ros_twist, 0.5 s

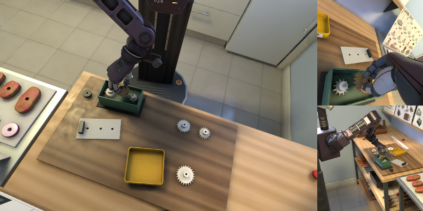R 462 -118 110, 0 0 -100, 69 -72 0, 11, tips 13 27 104, 20 49 105, 6 51 105, -8 34 51, -17 33 47. Base. Camera 818 -13 665, -48 4 -88, -8 99 9

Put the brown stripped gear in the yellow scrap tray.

twist: {linear: {x: 0.186, y: 0.091, z: 0.022}, angular: {x: 0.00, y: 0.01, z: 0.45}}
gripper: {position: 0.000}
thumb: {thumb_x: 0.000, thumb_y: 0.007, thumb_z: -0.001}
index: {index_x: -0.001, index_y: -0.005, index_z: 0.000}
middle: {middle_x: -0.001, middle_y: -0.003, middle_z: 0.000}
ring: {ring_x: -0.001, ring_y: 0.001, ring_z: -0.005}
little: {little_x: -0.001, little_y: 0.000, little_z: -0.005}
cmd_vel: {linear: {x: 0.000, y: 0.000}, angular: {z: 0.000}}
